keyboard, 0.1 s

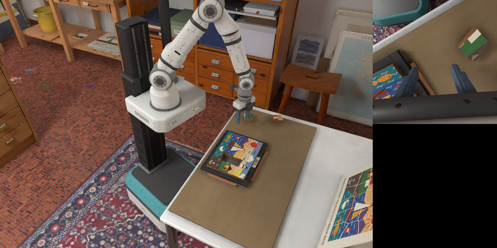R 242 997 1200, -1 100 -1, 79 1 62, 57. Base. Camera 1078, -3 65 76, 100 4 0

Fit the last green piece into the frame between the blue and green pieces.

> d10 f2 w16 e8
